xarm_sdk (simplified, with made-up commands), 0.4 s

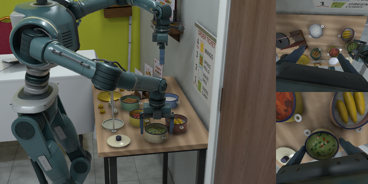R 493 -149 34, 0 0 -100, 100 2 0, 110. L 518 117 266, 0 -1 -100, -3 -100 1, 110. Base. Camera 463 -1502 812, -3 91 -41, 100 3 -1
right.set_servo_cartesian([492.8, -149.3, 34.2, -179.7, 0.1, 91.3])
right.set_gripper_position(850)
left.set_servo_cartesian([518.0, 116.8, 265.9, 179.6, 0.2, -1.7])
left.set_gripper_position(850)
base.move(0.0, 0.0, 0.0)

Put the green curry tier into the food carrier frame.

right.set_servo_cartesian([492.9, -149.3, 30.8, -179.8, 0.1, 91.3])
left.set_servo_cartesian([517.9, 116.8, 265.9, 179.6, 0.2, -1.7])
